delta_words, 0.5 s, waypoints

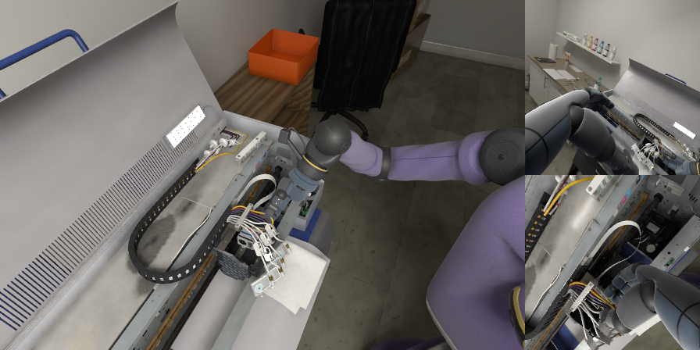R 16 569 440, -58 36 -73, -5 88 47, 19, tips 17 23 105, 26 57 106, 7 57 106. L 238 311 67, -39 46 80, 89 -4 45, 83, tips 17 11 104, 26 -92 107, 7 -92 107. Camera 585, 0 72 70, 100 0 0

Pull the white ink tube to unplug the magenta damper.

R left 6 down 6 near 4 tipaway 5 tipleft 11 open 1t500500500i500500500m500500500 L right 0 tipaway 0
